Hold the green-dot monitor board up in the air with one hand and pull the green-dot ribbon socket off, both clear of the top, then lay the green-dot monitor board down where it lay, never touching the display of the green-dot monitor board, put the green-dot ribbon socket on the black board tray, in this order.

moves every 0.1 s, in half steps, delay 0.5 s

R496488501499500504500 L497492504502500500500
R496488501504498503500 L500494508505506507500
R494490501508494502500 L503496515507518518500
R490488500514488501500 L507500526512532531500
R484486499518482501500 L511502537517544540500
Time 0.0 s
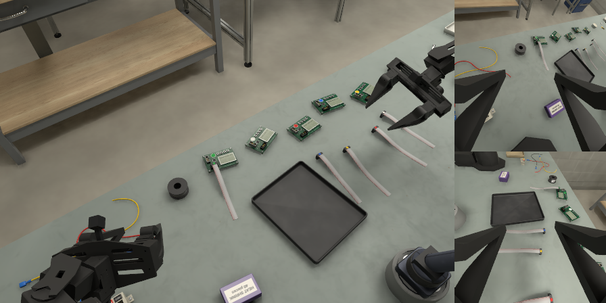C551 R577636380422554470457487589066 L463625314526561575594467494066

R480484498522478500500 L511502547520554547500
R480484498526474501500 L512502555523558551500
R478482500531472500500 L513504560524562554500
R478482498535468499500 L513504560528562554500
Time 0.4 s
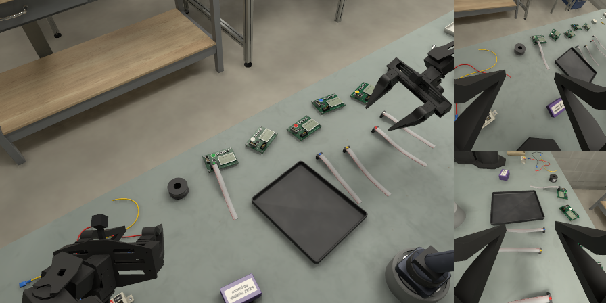C551 R577636380423556470455484588066 L464626315528561574596475485066

R476480497535466499500 L513506560529564552500
R476480497537464499500 L513508558531564551500
R476480499537464499500 L513510560531564551500
R478478500537466499500 L513512560533564549500
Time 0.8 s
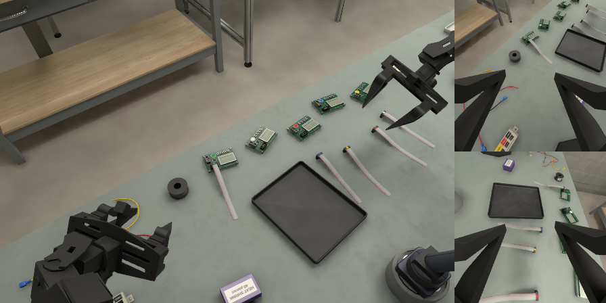C551 R575636380428562468444474578066 L467628322535562570588505452066

R478476500537466497500 L513514560534564547500
R478474498537466497500 L513514561536564548500
R478474498537466499500 L513516561536564546500
R478476500537466499500 L515518562538564544500
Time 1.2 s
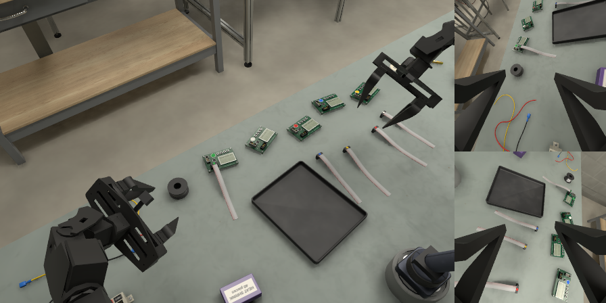C551 R573635380436570468429462560066 L470631330542563565557537427066

R478476500537464499500 L515520562538564544500
R477476502537464499460 L517520562539564542500
R478474500537464499460 L517522560541564540500
R478474500537466499460 L519522561541566540500
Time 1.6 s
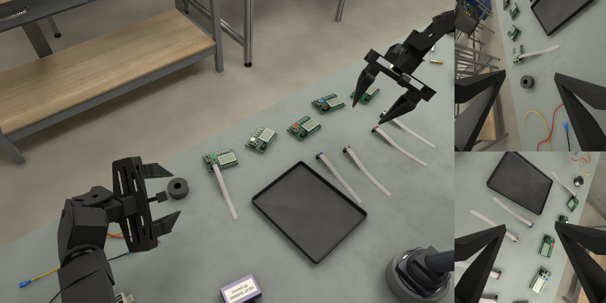C551 R570633380444578472419455537066 L472636339549564559513562422066

R478472500537466499468 L517522558543566539500
R478474500537466499500 L515522558544566537500
R477474502539466499500 L512524553544566537500
R477476502539466499500 L512526553544566535500
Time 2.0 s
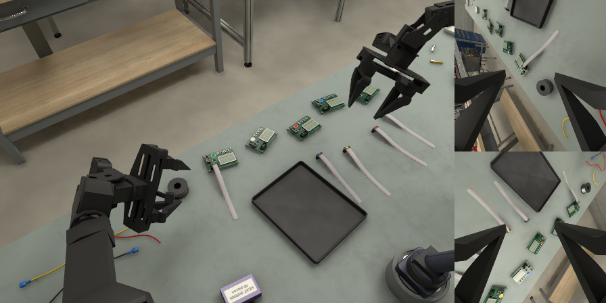C551 R567631380452585479412452507051 L476642348555565552463575445066

R477476502537466499500 L513526551547568533500
R475476501537466499500 L515526550547568531500
R475476501537466499500 L515526548547568531500
R475476501537466499500 L514526545547568529500
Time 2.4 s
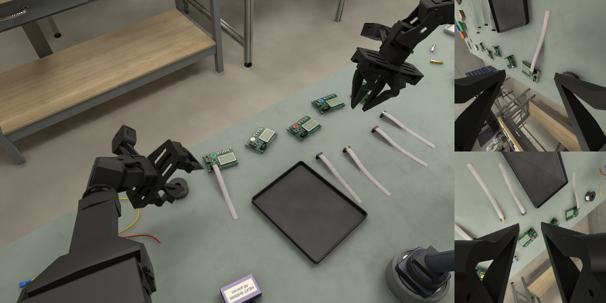C551 R565630381457589487412455484024 L478646355559566546435573479066

R475478501537466499500 L514526545550568528500
R475478501537466499500 L514526543550568528500
R477478502535468499500 L514524541550568526500
R477480502533470498500 L514524541550568524500
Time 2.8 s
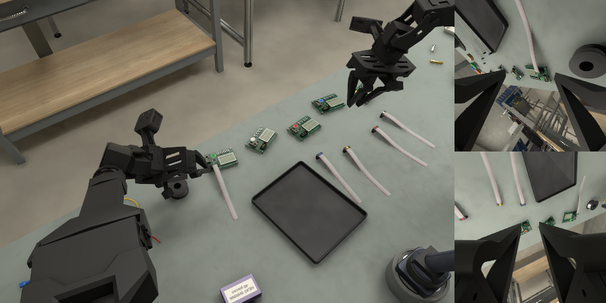C551 R561628381461592499417465456024 L480653363564567538423556531066

R479482502531474500500 L511524537549566522500
R481482502526476501500 L508522532545560519500
R480482500520480502500 L508522530536546513500
R477484502514486503500 L508524530523530508500
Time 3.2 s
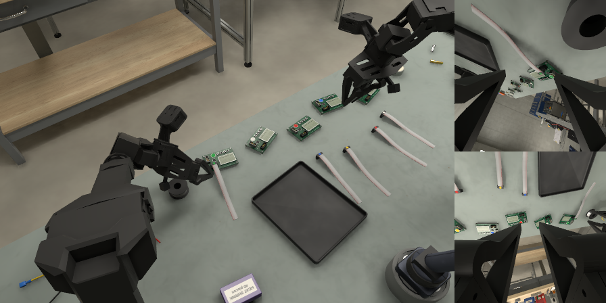C551 R559627381463593509426477437024 L482659368566568531434533568066

R479486502509492504500 L507518526
L504508519
hold
hold
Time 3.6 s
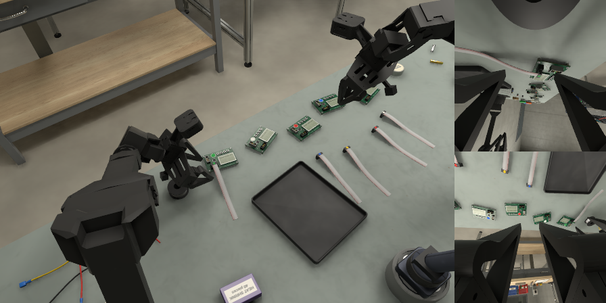C551 R556627382463591518435489425024 L483665373569568525460507592066

hold
L493480515503498493500
L485470524505496487500
L479464533507496485500
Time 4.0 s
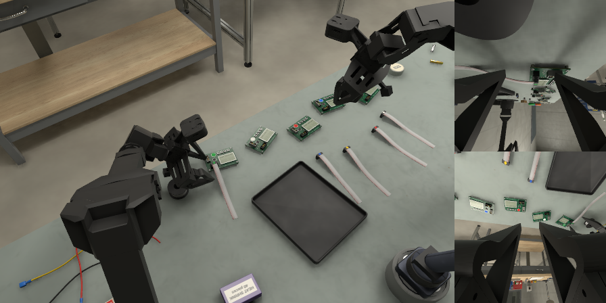C551 R555627382463591520437492423024 L484668375569568523466502594066

L474466538507494485500
L481474533
hold
hold
hold
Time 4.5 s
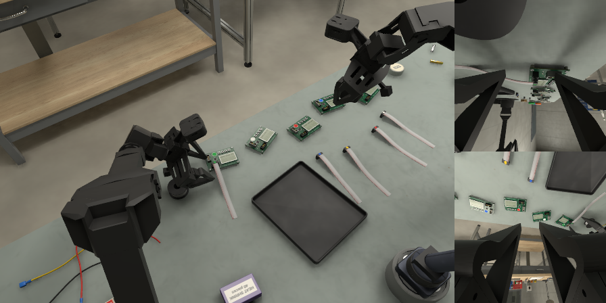C551 R555627382463591520437492423024 L484667377572566523466504594066

hold
L505490517504502499500
L510496522506504499500
L514500523
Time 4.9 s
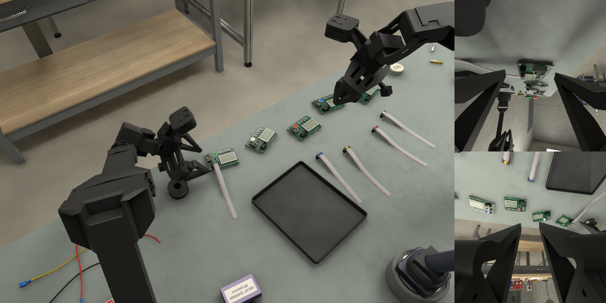C551 R555627382463591520437492423024 L481665380574562525464505593066

L517500518
L511496514
L506492513
hold
hold
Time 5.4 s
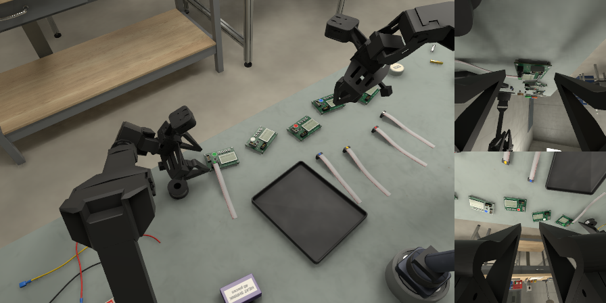C551 R555627382463591520437492423024 L481666381575562525465504594066

hold
L504490513
L505496515
L507500516
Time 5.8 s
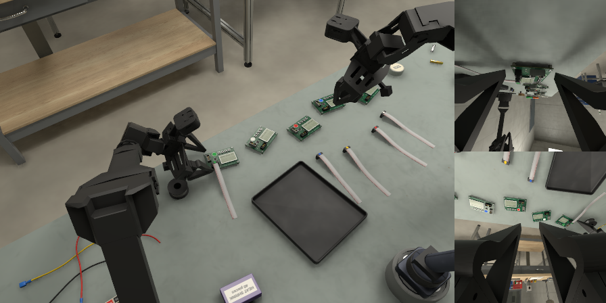C551 R555627382463591520437492423024 L483668382575561524466505594066

L510498514
L508494514
hold
L504490511504500501500
L504490511504500501460
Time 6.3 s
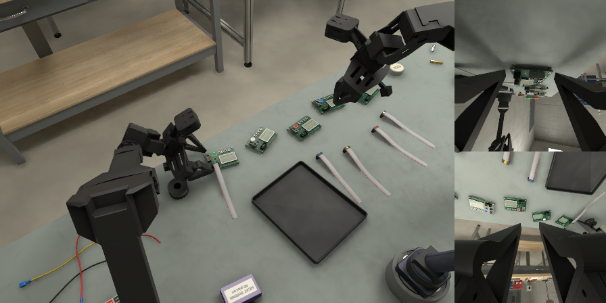C551 R555627382463591520437492423024 L484670382575561524466504594066

L504490511504500501460
L504490509504500501460
L504490509504502501460
L504490509504502501490
L504490509504502501490
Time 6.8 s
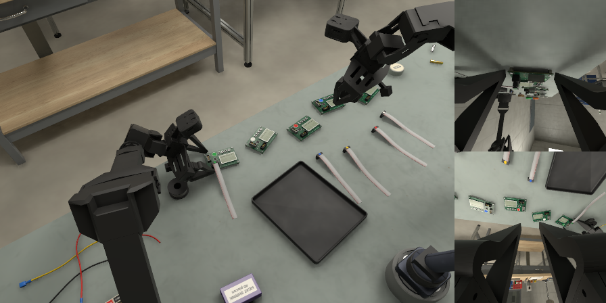C551 R555627382463591520437492423024 L484670383575561525466504594066

L505490507504502501490
hold
hold
hold
hold
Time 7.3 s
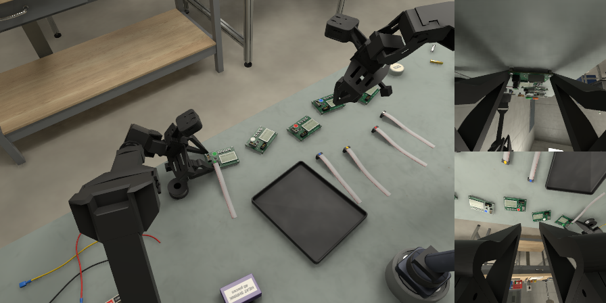C551 R555627382463591520437492423024 L484670383575561525466504594054

R486484497 L507464505
R480482496 L511436504504500501500
R470480496 L524402505506496501500
R464478495 L537372507510488502500
R456478496 L555366509512478502500
R450478496 L571376514510466500500
R446478496 L589390515510458500500
R444480495501500504500 L603400516508456500500
R443482497 L613408516508458500500
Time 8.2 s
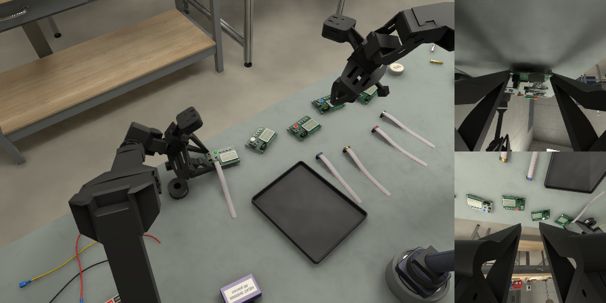C551 R552627382463591520437492422024 L485665383575561525464506593054

R447486498 L617416514508460500500
R455492500 L614424512510464500500
R464498499501500506500 L604430510510470500500
R471502501 L584440506510476502500
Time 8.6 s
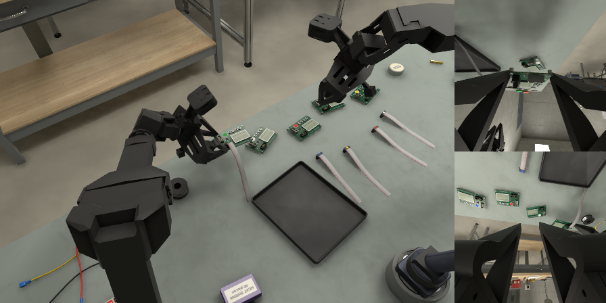C551 R545626381463591520438492422024 L496651384568562539447505585054

R478502500 L562446504510482502500
R484500501 L536454503
R488496500 L518456503
R492492500
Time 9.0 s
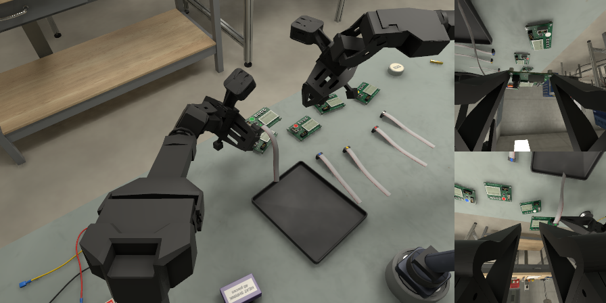C551 R537628381463590521438492422024 L517642386557562554428505569054

hold
L499458504
R498492502
hold
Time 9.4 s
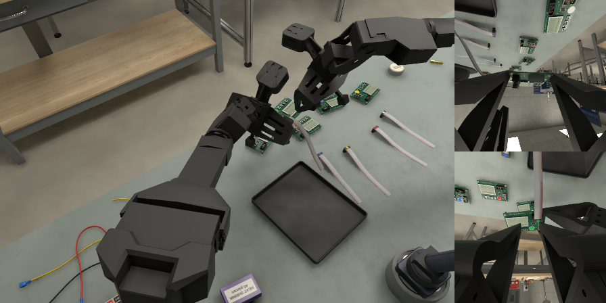C551 R535630381462590521438492422024 L525640386552562558423504564054

hold
hold
hold
hold
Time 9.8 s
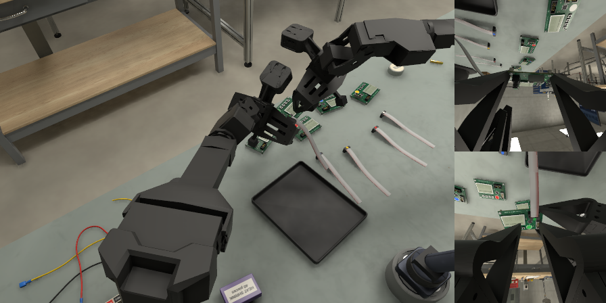C551 R534630381461590521438491422024 L525640386552563558423504564054

R490496500503502505500 L499462504
R482502499505504507500 L497466504508498500500
R476506497506504511500 L497472506506498499500
R475502493508502514500 L497476506
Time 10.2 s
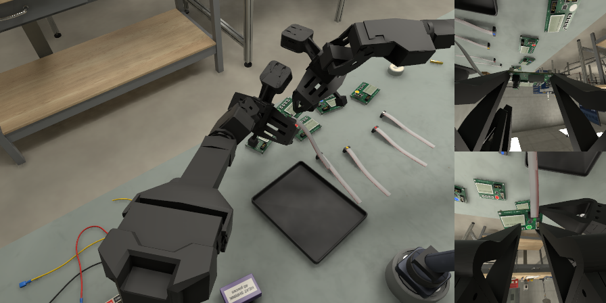C551 R534631381461590521438491422024 L525640386552563559423504564054

R479500494506502513500 L497476504
R486502497
R492500498
hold
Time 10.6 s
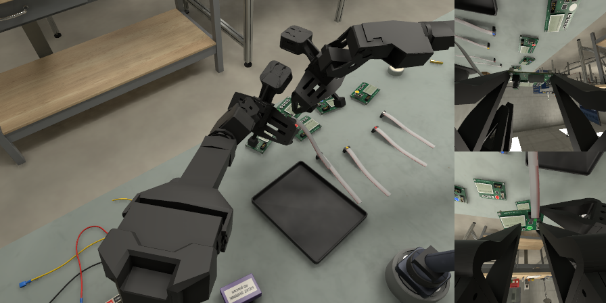C551 R533633381461589523436492424024 L525640386551563559423504564054

hold
hold
R499498506
R498504510
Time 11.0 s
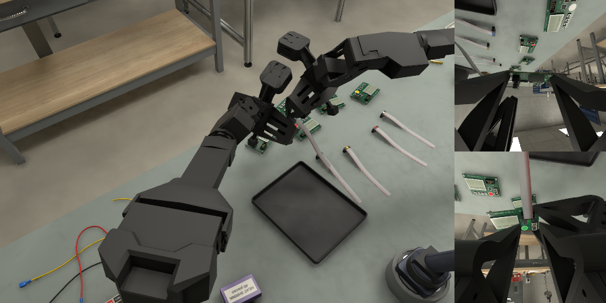C551 R530634380458587526436491424024 L525640386551563559423503564054

R498506512
R498504512502502502500
R498500508
L499474504505498497500
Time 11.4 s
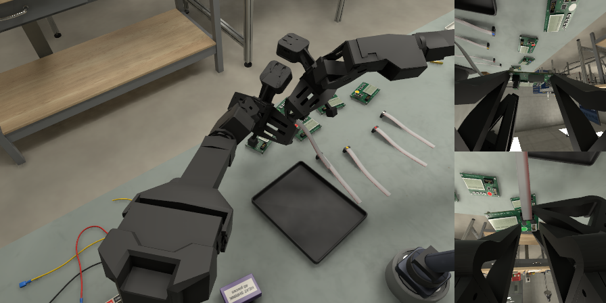C551 R530635381458587526436491424024 L525640386551563559423503564054

hold
R498492502499500504494
hold
hold
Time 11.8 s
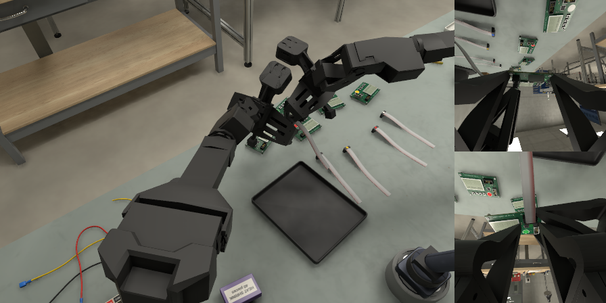C551 R530637382458587526435492424024 L525641386551563559423503564054

R499490506
R499490506
R499494506
R499498506
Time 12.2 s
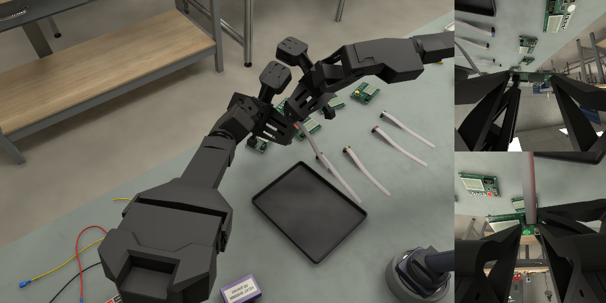C551 R530638381457587526436491424018 L525641386551563559423503564054

R501502506
R501502506 L501474504
R503502507502500500482
hold
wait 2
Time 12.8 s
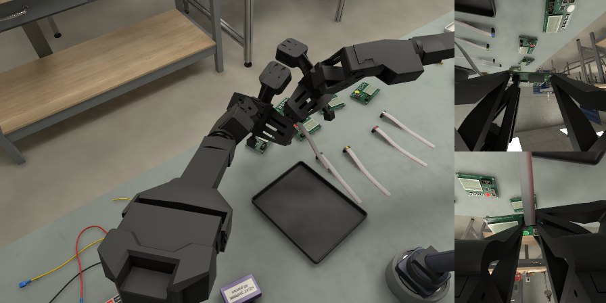C551 R529638381456586526436490424018 L524641386551563559423503564054

hold
hold
hold
hold
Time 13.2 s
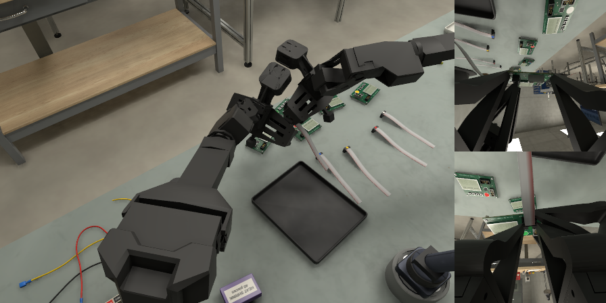C551 R529639381456586526436491424016 L524641386551563559423502564054

R499472504499500506500 L498490502500498498500
R496450501500500510500 L494510497498498500500
R494442499500500512500 L495520495496500501500
R494434501499500514500 L493528493494500501500
R492428500499500516500 L491536492491500502500
R490422498499500518500 L490544490491502504500
R497416495500500520500 L488548488489502506500
R503412493500500522500 L488548488
R514422492 L493524493495500503500
R521438488499498514500 L495518493496500501500
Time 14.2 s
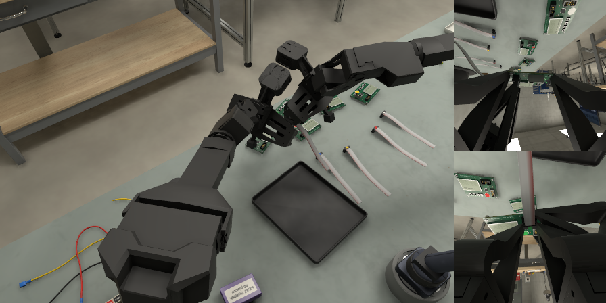C551 R530639381457586526436491424016 L525642386551563558423504563054

R517448487500498512500 L496510497
hold
hold
hold
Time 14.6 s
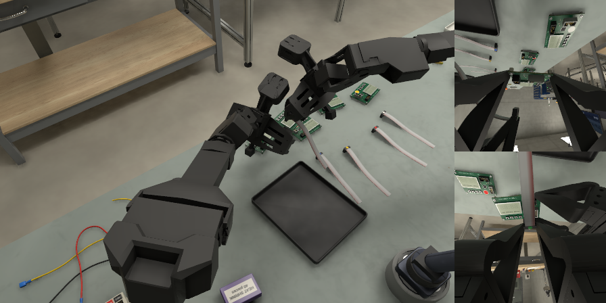C551 R530633381453584526436488424016 L523649384550568554423506564054

L494494501
R503458496498496508500 L479494502502504498500
R503456493499490506500 L460492505504508499500
R505458483499484504500 L438492506505514497500
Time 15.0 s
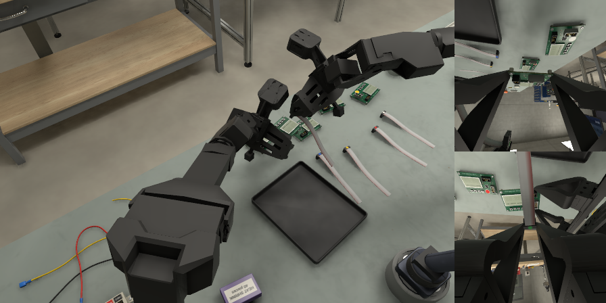C551 R532632379451583526437487424016 L523652383550569553424506564054

R510458471499482504500 L419494509505518495500
R515460452498480502500 L407498509505524493500
R521462433498476500500 L396496511508528491500
R526468417498474500500 L392498510510534490500
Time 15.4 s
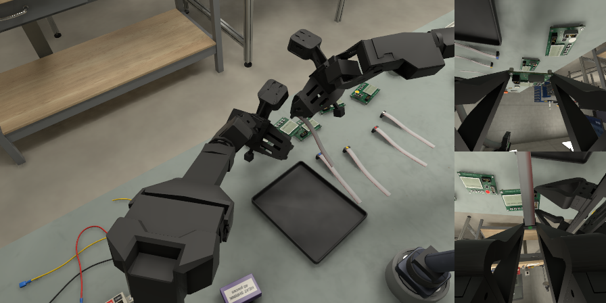C551 R532632379451583526437487423016 L523652383551569552425506566054

R529474414498476500500 L395504506510538490500
R528480416496478499500 L407512507510540490500
R528486420496478499500 L420518505510540492500
R526494426498476500500 L434526506509534494500
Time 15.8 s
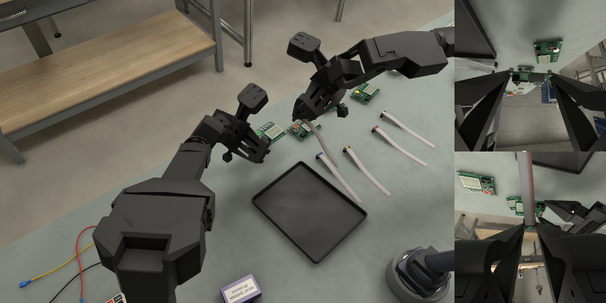C551 R533632374451585521445489417016 L510654383558568546434505575054

R525502432498476500500 L446532506509524496500
R520506441498478500500 L460536507
R515508454496480499500 L474536507
R508512469496484501500 L484530509504502499500
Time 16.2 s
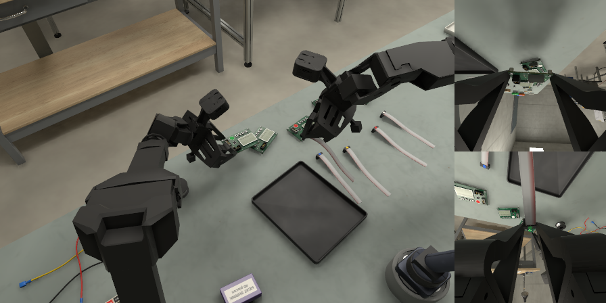C551 R537634361453587514456491411016 L493658383570563535452505587054

R503514484498488502500 L492520511
R500506492498492502500 L494506511
hold
hold
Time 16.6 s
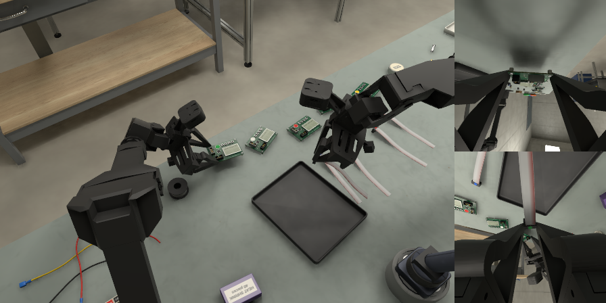C551 R541639349456589507469492405016 L485667383575560527464504593054

hold
L494498509504500501512
hold
hold
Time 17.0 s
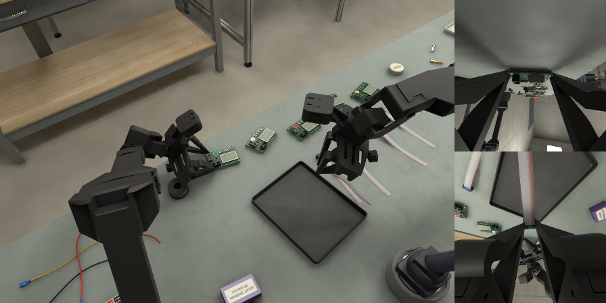C551 R542642348456590504474492404016 L484670383576559526465504593054

hold
L500498502
L500476502
L500444498
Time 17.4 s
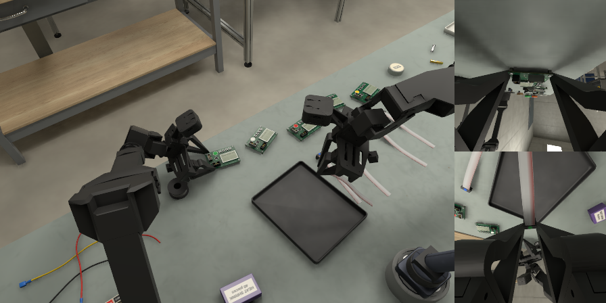C551 R542642347456590504474491404016 L484670384576559527464503593061

L502410490
L499380482
L499372463
L497384440
L494406427
L494430424
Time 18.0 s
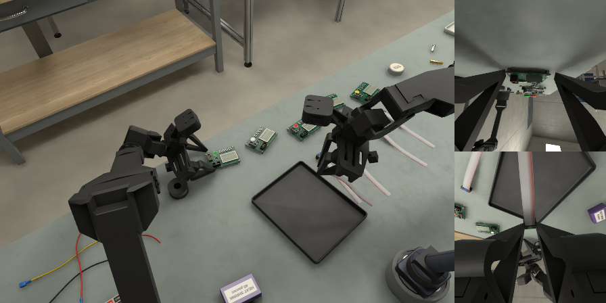C551 R542642347456590504474491404016 L484669383576559526464505593066

L496450438
hold
hold
hold
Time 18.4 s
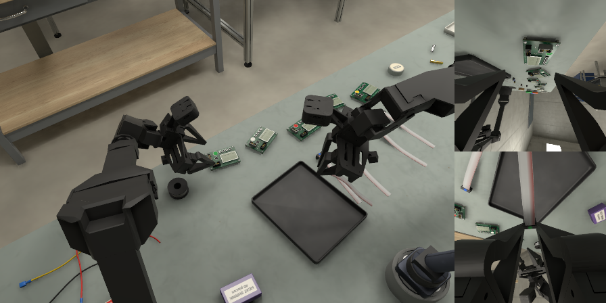C551 R542642347456590504474492404016 L484654377576559526465505593066

R496494499
R491506496
R483522495500498502500
R475540491500496502500
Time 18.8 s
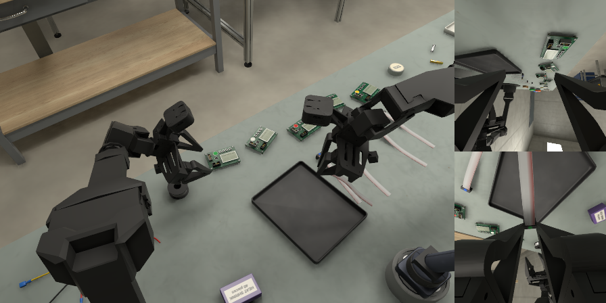C551 R542642347456590504474492404016 L484650367576559526464505593066

R465550489499492504500
R456558487499490506500
R449562488499490506500
R449560492497492506500
